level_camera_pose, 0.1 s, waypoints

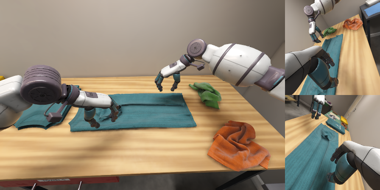R 142 427 545, 0 100 0, -99 0 10, 46, tips 21 25 153, 30 91 155, 6 91 154. L -159 410 302, 0 100 -1, -83 -1 -56, 46, tips 21 -25 153, 30 -91 155, 6 -91 154. Base. Head 0 41. Camera 1370, 0 66 75, 100 0 0
R536607386500600500401500510046t500500500i500500500m500500500 L460603325500600499417499444046t500500500i500500500m500500500 B500500500 E500500

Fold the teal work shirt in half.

R544608391500600500400500504046 L481604330500600500413499450046 E499500
